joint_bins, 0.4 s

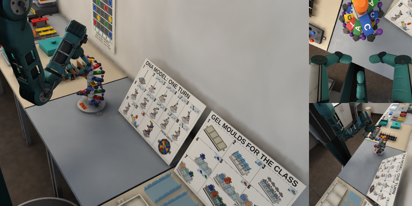R joints -24 1 131 38 -108 134, 320 180 255, 2 1 -100, 0 -100 -1, 46, tips 0 -31 137, 27 16 137, -27 16 137. Torso joints 839. Base. Camera -91 -939 1016, 49 63 -61, 83 -56 8

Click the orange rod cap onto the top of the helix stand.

134 94 152 129 131 119 80 128 128 128 128 128 128 128 128 128 128 128 128 128
